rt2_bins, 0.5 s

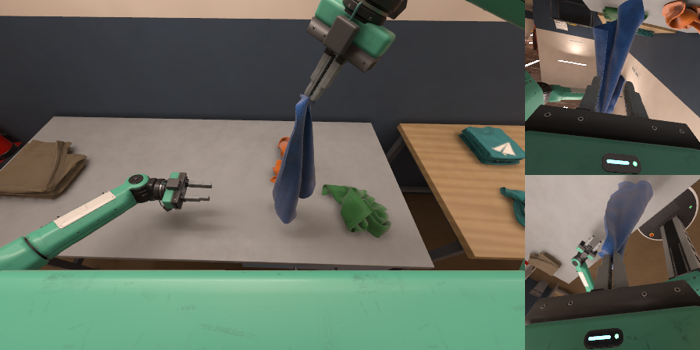R 464 -94 1332, -1 34 -94, -64 -73 -25, 4. L 453 181 989, -1 -100 -8, 100 -1 -1, 36. Base. Head 0 54. Camera 128 1 1538, 58 0 -81, 0 -100 0

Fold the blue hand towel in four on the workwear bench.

0 129 126 131 118 114 174 242 128 128 128 128 128 128 171 128 128 128 128 128
